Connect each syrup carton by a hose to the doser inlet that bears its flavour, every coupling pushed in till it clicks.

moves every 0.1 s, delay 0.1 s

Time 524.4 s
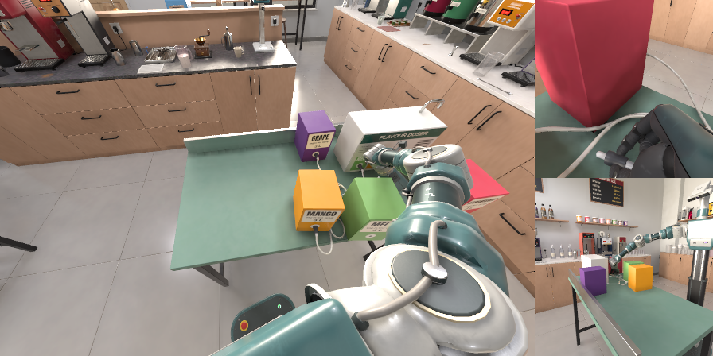C553 R644666368547583529547504412004t515533624i516559625m506545563r489543556l478542551e590577313

R499505499500504499500
R499511499500507499500
R498511499
R499506498t501506499i501495499
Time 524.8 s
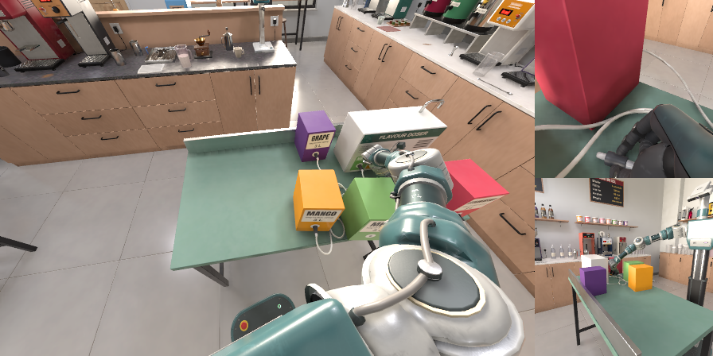C553 R644670369549583526542503409004t515533624i516559625m506545564r489543556l478542551e585582315

R499501497t500502500i500498500
Rt500499500i500501500
R499500497i500501500
Rt500498500i500502500
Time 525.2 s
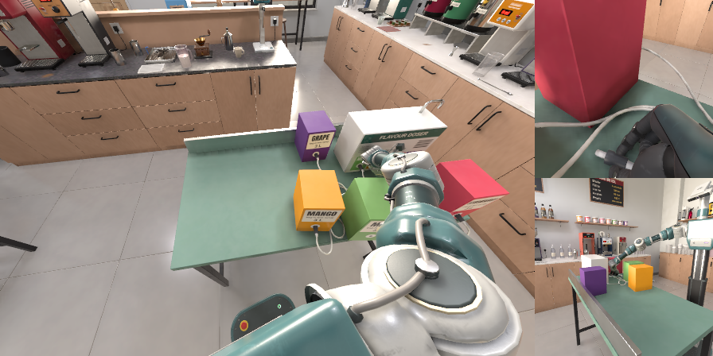C553 R644670369550583526542503409005t515532624i516560625m506545564r489543556l478542551e583585316

hold
hold
Rt499498500i499502500
hold
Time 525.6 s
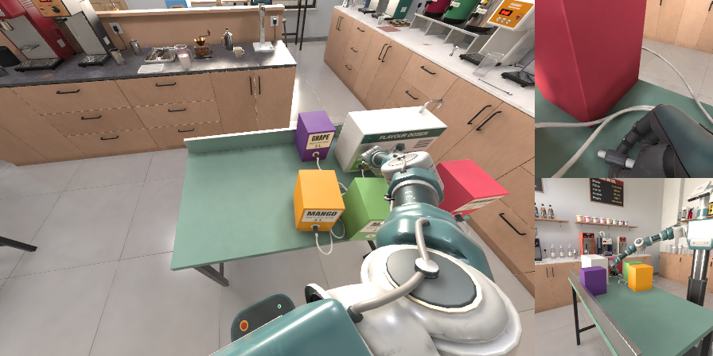C553 R644671369550583526542503409006t516532624i516560625m506545564r489543556l478542551e583585316

hold
Rt499498500
hold
Rt498499500i499502500
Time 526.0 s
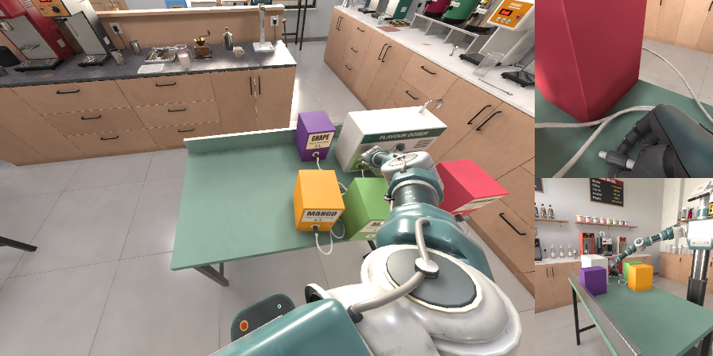C553 R644671369550583526542503409007t515531624i516561625m506545564r489543556l478542551e583585316

Rt498499500
Ri499503500
Ri500503501
hold
